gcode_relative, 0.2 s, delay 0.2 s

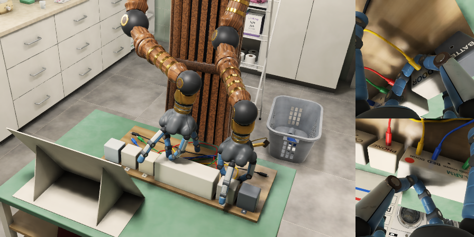R 673 62 974, 16 -14 -98, 63 77 -1, 0, tips 0 -6 179, 125 0 173, 0 9 178, -124 0 173. L 658 294 905, 5 -1 -100, 15 99 0, 6, tips 0 13 178, 116 0 177, 2 -13 178, -115 0 177. Camera 1743 361 1854, -81 -21 -55, -28 96 5

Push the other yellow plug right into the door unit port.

T1 G91 G1 X-0.3 Y-0.7 Z0.0
T2 G91 G1 X4.3 Y-1.0 Z-0.7 A0.0 B0.0 C0.0 S0.0
